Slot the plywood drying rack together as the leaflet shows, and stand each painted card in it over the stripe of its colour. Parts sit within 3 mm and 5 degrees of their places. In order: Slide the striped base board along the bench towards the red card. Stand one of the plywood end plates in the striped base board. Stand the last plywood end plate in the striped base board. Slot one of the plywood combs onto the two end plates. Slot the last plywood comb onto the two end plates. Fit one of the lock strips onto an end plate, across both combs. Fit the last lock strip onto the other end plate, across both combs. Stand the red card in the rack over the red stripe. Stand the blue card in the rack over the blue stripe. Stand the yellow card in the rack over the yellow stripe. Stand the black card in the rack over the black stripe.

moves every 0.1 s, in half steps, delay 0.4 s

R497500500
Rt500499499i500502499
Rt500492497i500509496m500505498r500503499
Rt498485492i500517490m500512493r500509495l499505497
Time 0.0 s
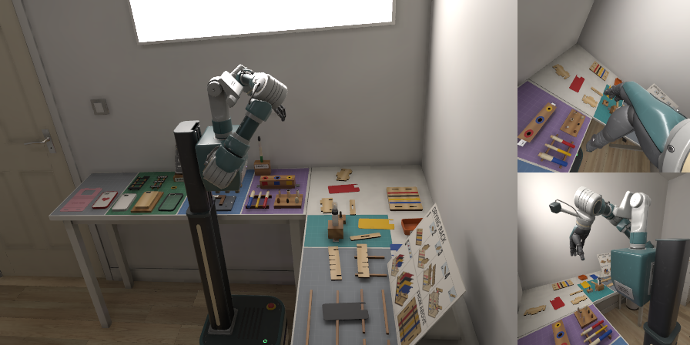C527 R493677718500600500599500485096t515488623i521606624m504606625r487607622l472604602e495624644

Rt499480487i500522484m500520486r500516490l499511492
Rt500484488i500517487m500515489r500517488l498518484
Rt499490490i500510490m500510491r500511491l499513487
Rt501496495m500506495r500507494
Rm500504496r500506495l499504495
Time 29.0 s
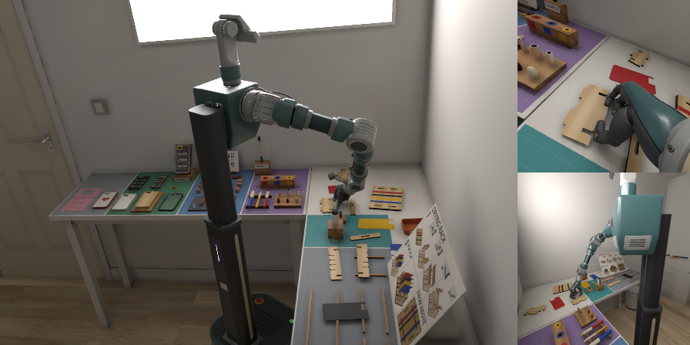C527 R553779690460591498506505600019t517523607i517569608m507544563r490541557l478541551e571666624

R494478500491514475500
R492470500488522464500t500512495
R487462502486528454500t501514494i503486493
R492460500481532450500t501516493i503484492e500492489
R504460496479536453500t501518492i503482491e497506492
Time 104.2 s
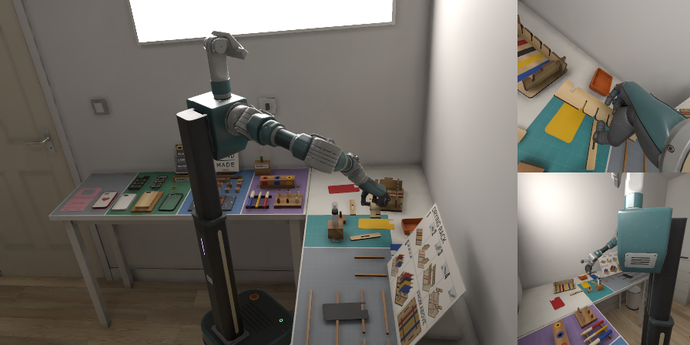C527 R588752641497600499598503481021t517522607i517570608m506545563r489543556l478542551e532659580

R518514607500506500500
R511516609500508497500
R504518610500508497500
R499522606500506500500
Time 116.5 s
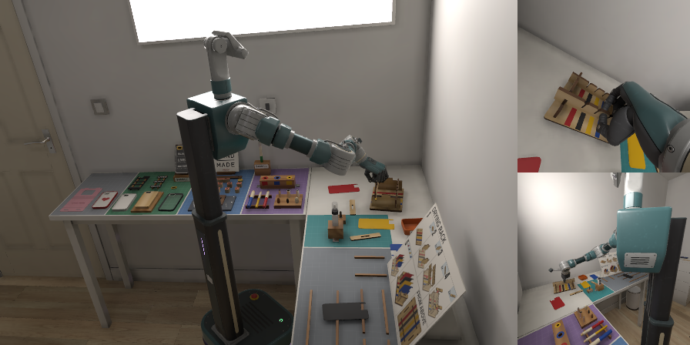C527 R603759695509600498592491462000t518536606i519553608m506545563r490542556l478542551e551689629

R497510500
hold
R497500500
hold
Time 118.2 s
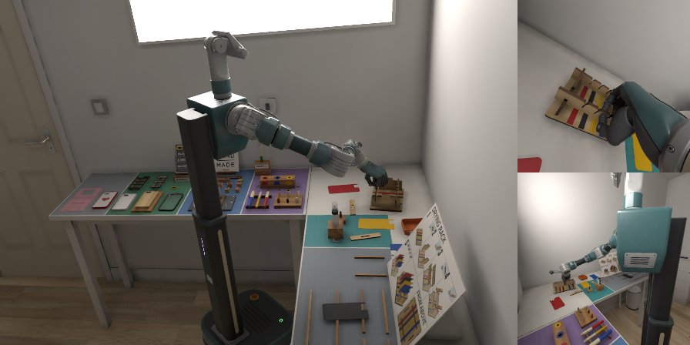C527 R603764695509600499592491463000t518536606i519553608m506545563r490542556l478542551e550691629

R497510500
R499508501
R497508500
R497506500
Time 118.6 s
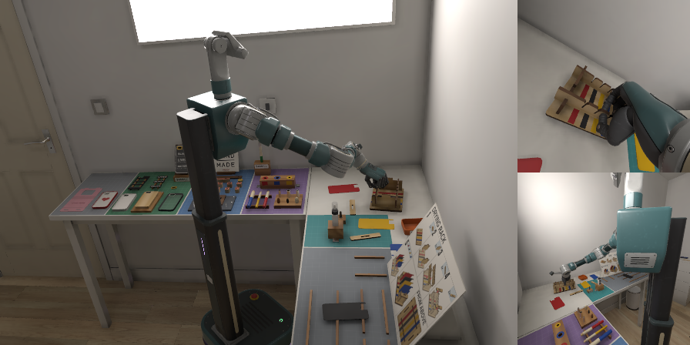C527 R603767695509600499592491463000t518536606i519553608m506545563r490542556l478542551e550692630

R497504500
R497502500
hold
hold
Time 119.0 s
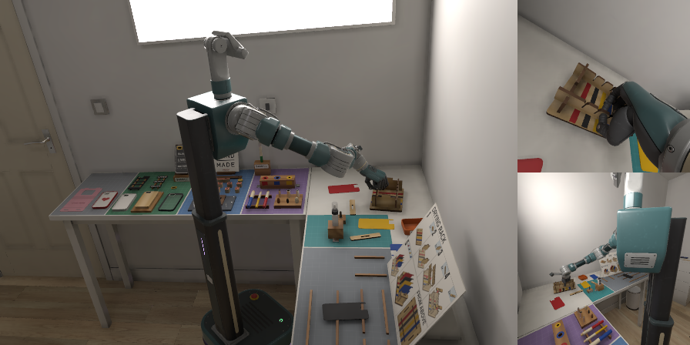C527 R603769695509600499592491463000t518536606i519553608m506545563r490542556l478542551e550693631

hold
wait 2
Rt501506497i501493495
Rt499500500i500499500
Rt500499500i500501500
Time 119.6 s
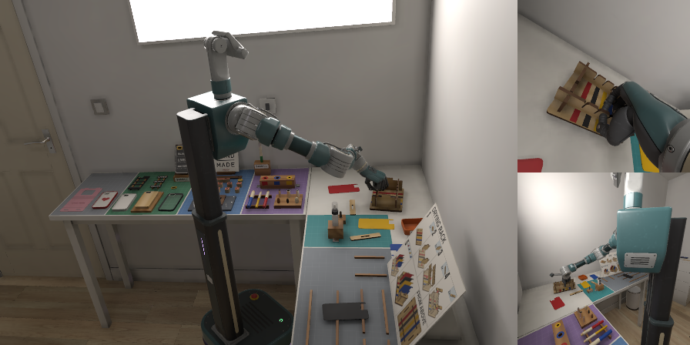C527 R603770695509600499592491463000t518536606i519553608m506545563r490542556l478542551e549693631

Rt500498500i500502500
Rt500498500i500503500
Rt500497501i500503500
Rt500492501i499510500m500499504r500500503l500499503
Rt500495501m500498507r500499504
Rt500498499m500498507r500497504l501498506
Rm500500506r500498505l501499503
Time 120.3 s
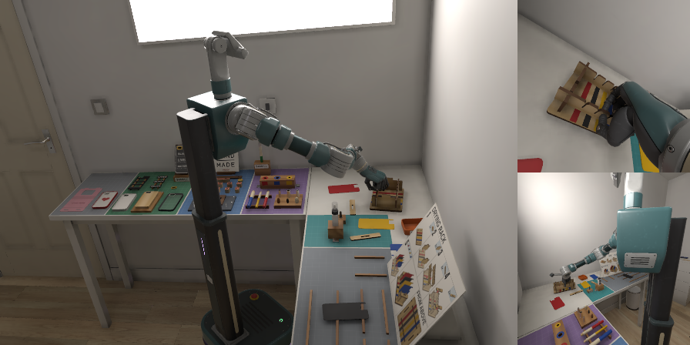C527 R603770695509600499592491463001t517534606i519555608m506545563r490542556l478542551e549693631

R497496500m500501505r500499505l500500502
R497490500l500500502
R497478500
R497466500r500500502
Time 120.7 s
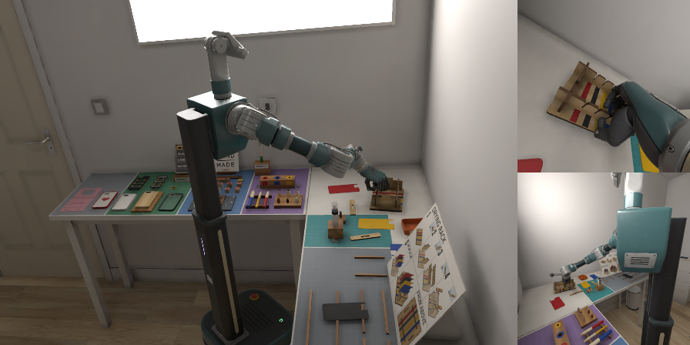C527 R603770695509600499592491463010t517528607i518564608m506543569r490541560l478540554e549693631

R497464500l500500502
R499472501
R499482501
hold
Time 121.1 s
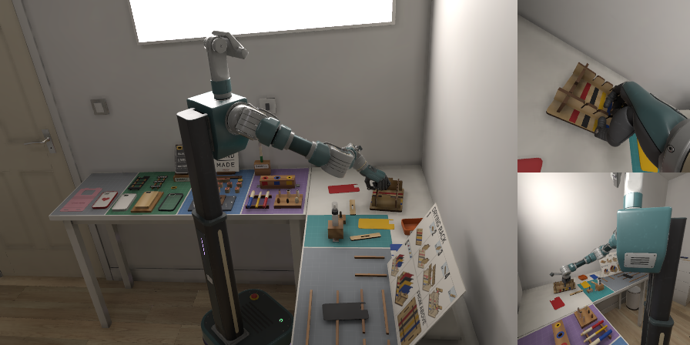C527 R603768695509600499592491463010t517529606i518565608m506543574r490540565l478540557e550692630

hold
hold
hold
hold
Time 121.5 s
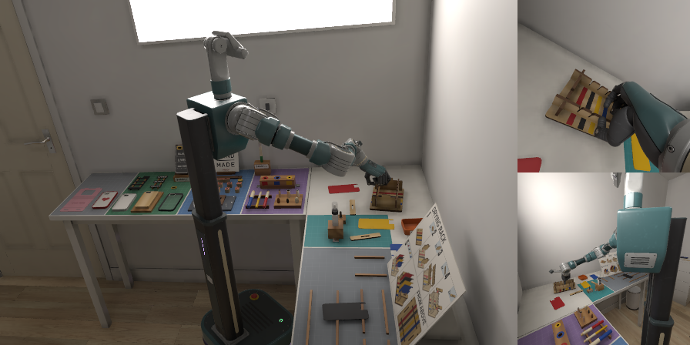C527 R603762695509600499592491463010t517529606i518565608m506544574r490540566l478540559e550690629

hold
R493480499t500494501i499505500
R486462495501498501500t500493502i499507500
R461450483502492504500t500494501e504470457
R434452471499486507500t499497499
R414466463499480507500
R407488462497480509500
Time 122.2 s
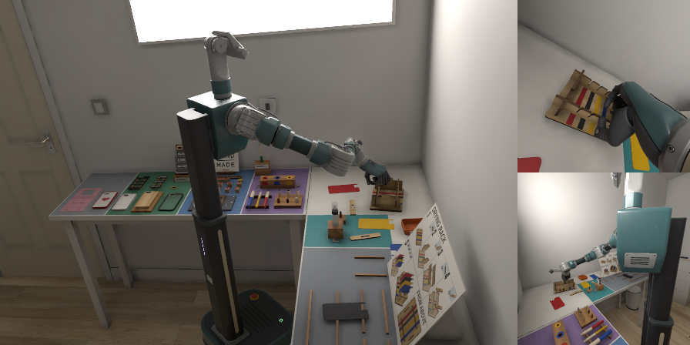C527 R603761695509600498592491463012t517528606i518566608m506544574r490540566l478540559e551690628

R417524466497482509500
R431554474499486507500
R444580478499488507500e485516481
R454586482500490506500e487520491
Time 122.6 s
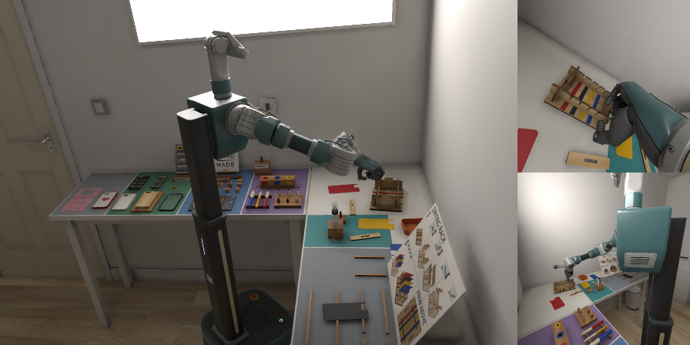C527 R592752690505600499596495471021t517522606i517572608m506544574r490540566l478540559e550684617

R467580488e487524499
R479562494500496503500
R490534496
R496512499
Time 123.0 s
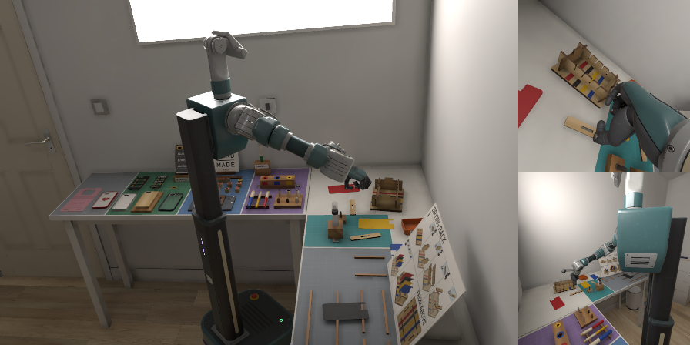C527 R577761684500600499598500482021t516522606i517572608m506544574r490540566l478540559e547686610

hold
hold
hold
hold
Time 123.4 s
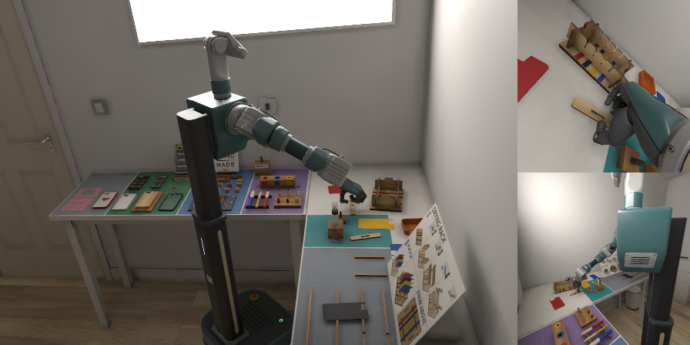C527 R572775681498600498599502485021t516522606i517572608m506544574r490540566l478540559e545690610

hold
R499508501
R499520501500500497500
R499526501
R499524499
R497518500
R497512500
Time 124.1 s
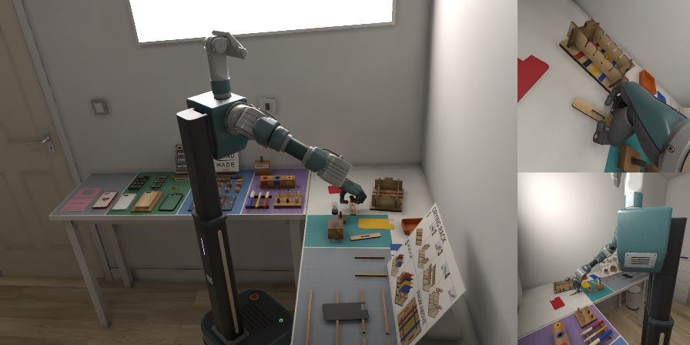C527 R572775682498600499599502485021t516522606i517572608m506544574r490540566l478540559e544690611

hold
hold
hold
R497502500500500497500t501505500i500495500
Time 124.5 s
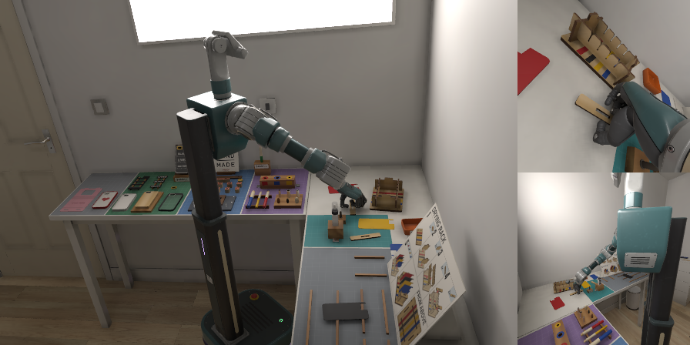C527 R572780682499600498599501485021t516522606i517572608m506544574r490540566l478540559e544693612

R496502499500500494500
hold
Ri500496500
Ri500496500
Rt500502500i500496500
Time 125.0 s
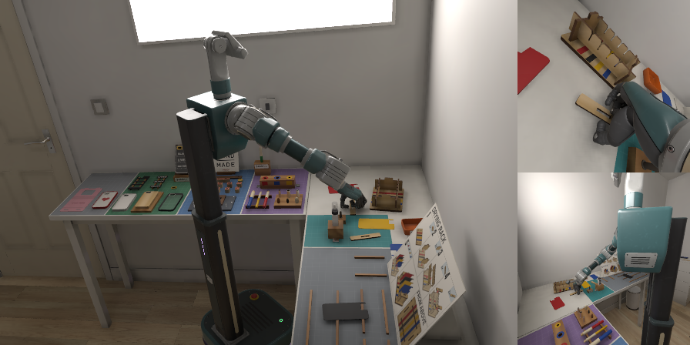C527 R573781682500600499599500485019t517523606i517571607m506544574r490540566l478540559e543693612

Rt500503501i500496501
Rt500499500i500500501
Rt501504498i501496498m500500499r500500499l501500499
R497498500t501510496i502491495m500500497r500500497l501500498
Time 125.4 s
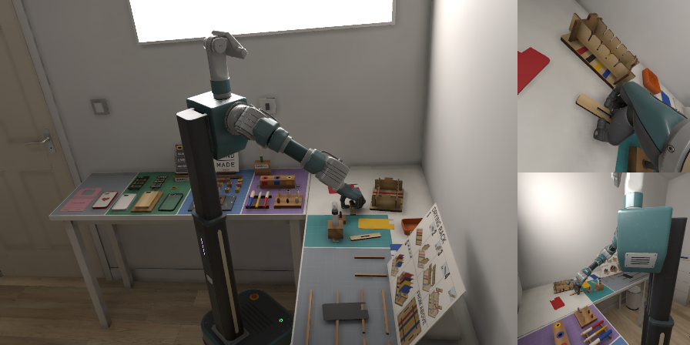C527 R572781682501600499599498485012t517527606i518565607m506544574r490540566l478540559e543694612

Rt501514495i502488494l501500497
R497494500m500500497r500500497
Rt501514494i503486493m500500497r500500497l500500498
Ri503486493m500500497r500500497l500500498
Rm500500497r500500497l500500498
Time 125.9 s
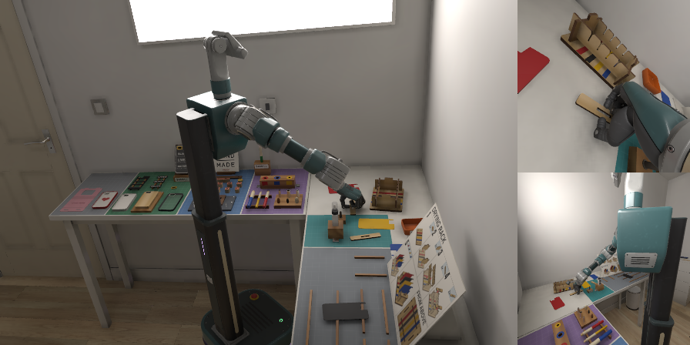C527 R572781682501600499599499485010t518528606i518563607m507544573r490540565l479540558e543694612

R499496501
Rt501514493m500500497r500500497l500501498
R497496500
R499496499m500500497r499501498l500501498
